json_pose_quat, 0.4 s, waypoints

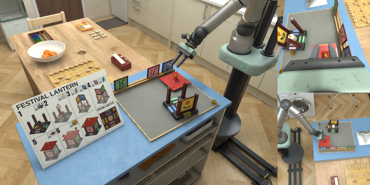R 591 -55 157, 70 -6 -72, -8 -100 0, 30. Base. Camera 1401 706 858, -44 -62 -65, -82 58 1
{"arm": {"position": [0.591, -0.055, 0.157], "rotation": [0.016, 0.925, -0.036, 0.377], "gripper": 0.030}, "base": [0.000, 0.000, 0.000]}

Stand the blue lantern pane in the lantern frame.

{"arm": {"position": [0.545, -0.142, 0.140], "rotation": [0.008, 0.929, -0.021, 0.370]}}
